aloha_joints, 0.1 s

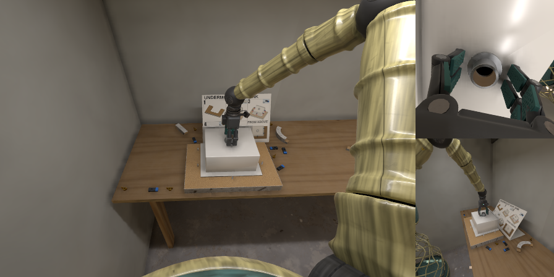R joints 133 34 16 103 -54 -45 -43, 737 -358 1018, 1 -1 -100, -96 29 -1, 75. Torso joints 753. Base. Head -19 41. Camera 130 -28 1609, 71 -24 -66, -32 -95 0
[2.326, 0.592, 0.277, 1.798, -0.951, -0.783, -0.749, 0.67, 0.753, 0.000, 0.000, 0.000, -0.329, 0.720]

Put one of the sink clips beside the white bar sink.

[2.342, 0.594, 0.277, 1.800, -0.944, -0.796, -0.754, 0.67, 0.753, 0.000, 0.000, 0.000, -0.329, 0.720]
